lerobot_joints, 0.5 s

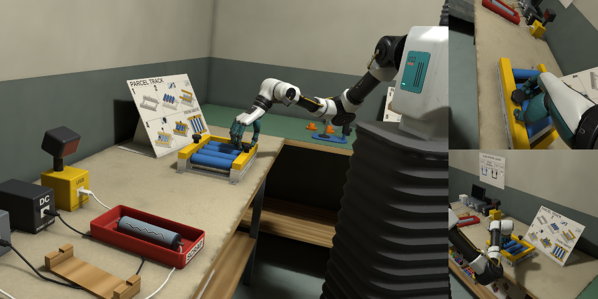R joints -4 43 119 46 -70 -1, 423 -333 93, 0 1 -100, 93 36 0, 45, tips 15 19 124, 21 79 126, 4 80 125, -12 74 121, -27 77 109. Torso joints 421. Base. Camera 828 903 479, -24 -92 -30, -97 22 10
{"j1.pos": -3.6, "j2.pos": 42.9, "j3.pos": 119.4, "j4.pos": 46.1, "j5.pos": -70.5, "j6.pos": -0.6, "grip.pos": 47, "thumb_x.pos": 15.2, "thumb_y.pos": 19.2, "thumb_z.pos": 124.2, "index_x.pos": 20.8, "index_y.pos": 78.7, "index_z.pos": 125.5, "middle_x.pos": 4.5, "middle_y.pos": 80.3, "middle_z.pos": 125.3, "ring_x.pos": -12.1, "ring_y.pos": 74.4, "ring_z.pos": 121.2, "little_x.pos": -27.4, "little_y.pos": 77.2, "little_z.pos": 109.4, "t1.pos": 421.5, "forward.pos": 0.0, "left.pos": 0.0, "turn_left.pos": 0.0}

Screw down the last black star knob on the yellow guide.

{"j1.pos": -2.8, "j2.pos": 39.3, "j3.pos": 120.9, "j4.pos": 42.4, "j5.pos": -73.6, "j6.pos": -0.3, "grip.pos": 32, "thumb_x.pos": 16.0, "thumb_y.pos": 33.5, "thumb_z.pos": 121.8, "index_x.pos": 21.1, "index_y.pos": 72.0, "index_z.pos": 125.6, "middle_x.pos": 3.7, "middle_y.pos": 73.1, "middle_z.pos": 125.3, "ring_x.pos": -12.7, "ring_y.pos": 71.6, "ring_z.pos": 121.2, "little_x.pos": -27.4, "little_y.pos": 73.7, "little_z.pos": 109.4, "t1.pos": 421.5, "forward.pos": -0.1, "left.pos": 0.0, "turn_left.pos": 0.0}
